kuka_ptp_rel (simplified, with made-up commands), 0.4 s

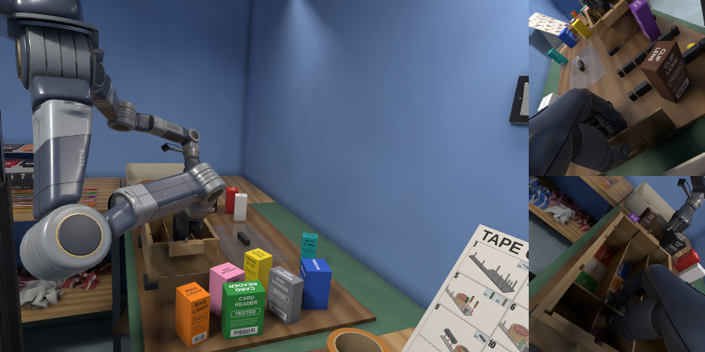R joints 76 33 -106 104 68 -71 -61, 318 -65 80, -2 9 -100, -4 100 9, 0, tips 15 40 124, 24 53 126, 6 53 125, -10 43 56, -22 41 51. L joints 62 64 -84 32 106 -93 -123, 437 451 72, 0 -7 -100, 0 100 -7, 14, tips 15 -32 124, 24 -61 125, 6 -61 125, -10 -40 66, -22 -38 59. Torso joints 670. Base. Camera 172 -905 462, 38 90 -22, 92 -38 8

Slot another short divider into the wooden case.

R: SET_thumb({thumb_x -1.5, thumb_y -15.1, thumb_z 5.0})
R: SET_index({index_x 1.4, index_y 7.1, index_z 2.2})
R: SET_middle({middle_x 1.3, middle_y 8.6, middle_z 4.0})
L: PTP_REL {A1 0.03, A2 0.00, A3 0.00, A4 0.05, A5 0.00, A6 0.00, A7 0.02}
L: GRIP(2.8)
L: SET_thumb({thumb_x 0.0, thumb_y -5.4, thumb_z -0.5})
L: SET_index({index_x 0.0, index_y 7.1, index_z 0.7})
L: SET_middle({middle_x 0.0, middle_y 5.9, middle_z 0.6})
